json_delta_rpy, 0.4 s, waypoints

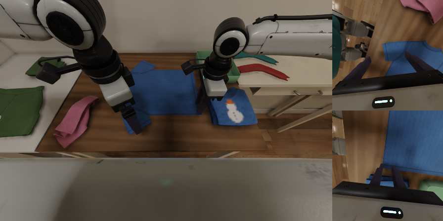R 398 -137 43, 0 -1 -100, 100 1 0, 32. L 324 122 103, 0 0 -100, 85 53 0, 128. Base. Head 0 58. Camera 139 0 424, 53 0 -85, 0 -100 0

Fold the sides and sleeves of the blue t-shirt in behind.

{"right": {"position": {"x": 0.0, "y": -0.1, "z": 0.1}}, "left": {"position": {"x": 0.1, "y": 0.0, "z": -20.7}, "rotation": {"roll": -0.1, "pitch": 0.1, "yaw": 0.0}, "grip": 0.70}}
